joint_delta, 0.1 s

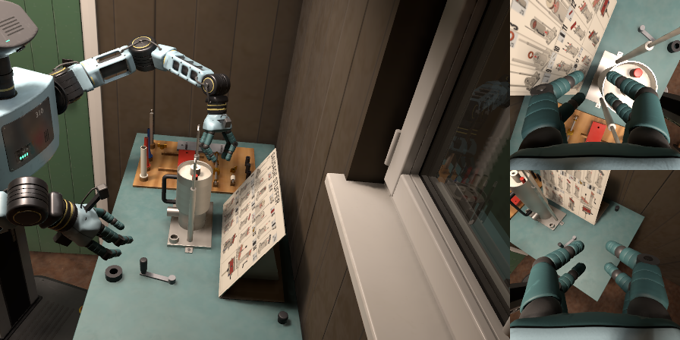R joints 83 74 -57 98 -70 75 -114, 534 -290 1147, 46 54 -71, 76 -64 0, 28, tips 19 -22 131, 19 22 131, -19 22 131, -19 -23 131. L joints 119 49 -117 80 -59 68 -117, 591 241 1050, 24 -34 -91, -77 -63 3, 30, tips 19 23 131, 19 -23 131, -19 -23 131, -19 23 131. Torso joints 676. Base. Camera 918 -950 1870, -14 81 -57, 96 26 13

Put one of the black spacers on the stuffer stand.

R500500500500500500500501i500500500m500501500r500500500 L502527425508389409705499t500500500i500500500m500501500r500500500 B500500500
